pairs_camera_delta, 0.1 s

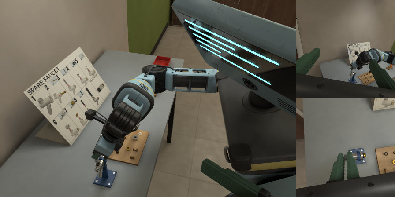R -168 181 745, -50 62 60, 18 -61 77, 8. L 42 115 270, -71 -38 59, 70 -31 64, 110. Base. Camera 795, 1 -79 -62

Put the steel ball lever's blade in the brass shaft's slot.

R: position x=+0 y=-1 z=+0 rotation rx=+0.0 ry=-0.2 rz=-0.2 grip=-1 | L: position x=+0 y=+0 z=+0
